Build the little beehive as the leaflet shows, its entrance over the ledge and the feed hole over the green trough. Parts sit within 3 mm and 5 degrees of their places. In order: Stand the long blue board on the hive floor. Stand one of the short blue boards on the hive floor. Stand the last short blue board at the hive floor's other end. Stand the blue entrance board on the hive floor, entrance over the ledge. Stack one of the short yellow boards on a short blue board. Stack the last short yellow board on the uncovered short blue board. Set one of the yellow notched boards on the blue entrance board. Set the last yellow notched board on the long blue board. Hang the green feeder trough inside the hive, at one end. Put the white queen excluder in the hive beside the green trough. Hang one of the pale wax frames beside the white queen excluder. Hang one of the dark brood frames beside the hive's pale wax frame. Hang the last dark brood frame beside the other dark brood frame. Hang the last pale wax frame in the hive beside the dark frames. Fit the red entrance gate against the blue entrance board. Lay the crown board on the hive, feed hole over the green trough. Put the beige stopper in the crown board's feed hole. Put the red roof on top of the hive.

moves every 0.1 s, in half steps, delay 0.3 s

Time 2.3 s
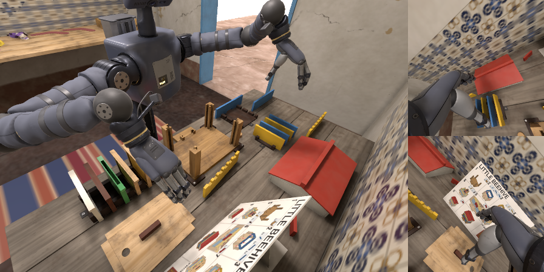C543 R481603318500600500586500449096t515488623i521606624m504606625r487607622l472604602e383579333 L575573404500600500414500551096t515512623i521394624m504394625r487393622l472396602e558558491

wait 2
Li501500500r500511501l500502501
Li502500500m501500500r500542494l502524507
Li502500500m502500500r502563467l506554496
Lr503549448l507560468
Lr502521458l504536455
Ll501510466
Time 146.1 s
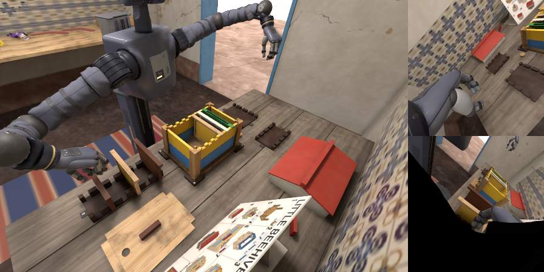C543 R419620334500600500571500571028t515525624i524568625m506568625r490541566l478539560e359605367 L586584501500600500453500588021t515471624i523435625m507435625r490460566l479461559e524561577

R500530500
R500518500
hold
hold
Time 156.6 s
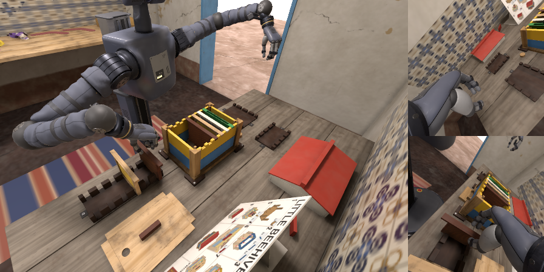C543 R452626366500600500571500570028t515525625i524568625m507569625r490540566l479539559e366607361 L586584501500600500453500588021t515471624i523435625m507435625r490460566l479461559e524561577

hold
Rt500505500i500497500m500496500
Rt500506500i500491500m500495500
Rt500506500i500496500m500495500
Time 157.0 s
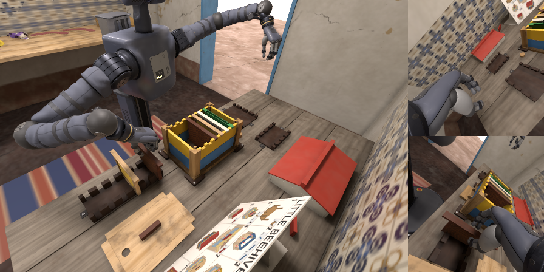C543 R452627366500600500571500570028t515525625i524568625m507569625r490540566l479539559e366607361 L586584501500600500453500588021t515471624i523435625m507435625r490460566l479461559e524561577

Rt500505500i500495500m500495500
Rt500502500i500499500m500497500
Rt501505498i500497499m500498499
Rt501510497i499495499m499497498r500500498l500500498
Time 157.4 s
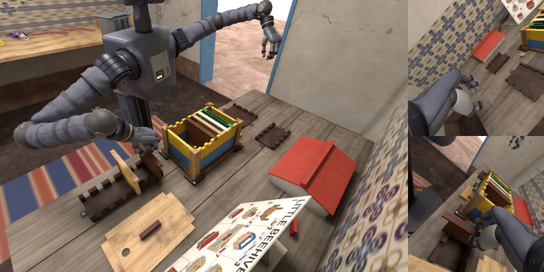C543 R452627366500600500571500570015t515532625i524562625m507563625r490540566l479539559e366607361 L586584501500600500453500588021t515471624i523435625m507435625r490460566l479461559e524561577

Rt501513496i499494499m499495498r500500497l501500497
R500498500i499494498r500500497
R500490500i499493498m500494498r500500497l501500497
R500478500r500500497
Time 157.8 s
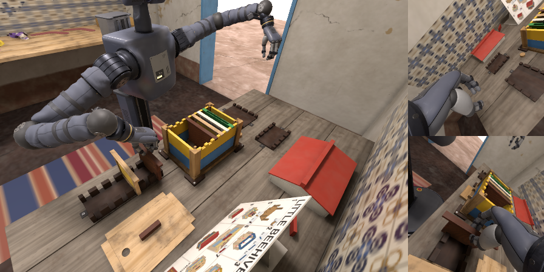C543 R452627366500600500571500570012t515534624i524561626m506561625r490540564l479539558e366607361 L586584501500600500453500588021t515471624i523435625m507435625r490460566l479461559e524561577

R500452500r500500497l500500498e507478482
R501426501t501512496r500500497l500500498
R513412507
R525408514r500501498l500501498
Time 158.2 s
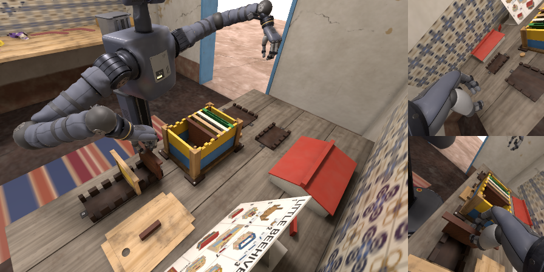C543 R453622366500600500571500570011t515534624i524560625m506561625r491540560l479539555e367605359 L586584501500600500453500588021t515471624i523435625m507435625r490460566l479461559e524561577

R542414523
R555422530
R559428534r499501499l500501499
R562430534
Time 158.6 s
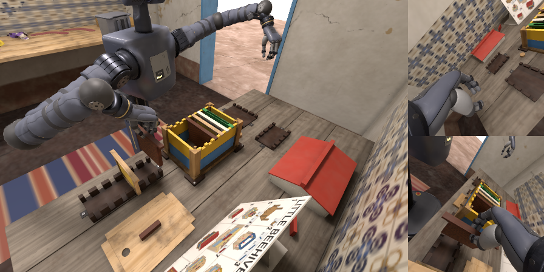C543 R458602369500600500571500570011t515534624i524560626m506561625r491540558l479540552e375592348 L586584501500600500453500588021t515471624i523435625m507435625r490460566l479461559e524561577

R568436537
R572446541r500501499l500501499
R578466544e568408491
R584486544
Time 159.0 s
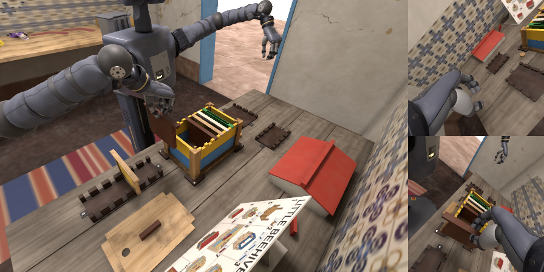C543 R472587377500600500571501570011t515534624i524560626m506561625r490541557l478541552e387569341 L586584501500600500453500588021t515471624i523435625m507435625r490460566l479461559e524561577

R579506542
R567520535
R541530521
R517536508
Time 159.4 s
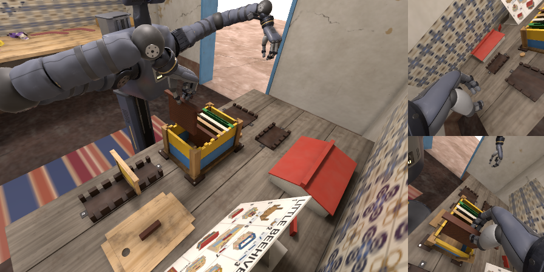C543 R490583387499600500571501570011t515534624i524560626m506561625r490542556l478542551e403550340 L587584501500600500453500588021t515471624i523435625m507435625r490460566l479461559e524561577

R504524501
R499508499
hold
hold
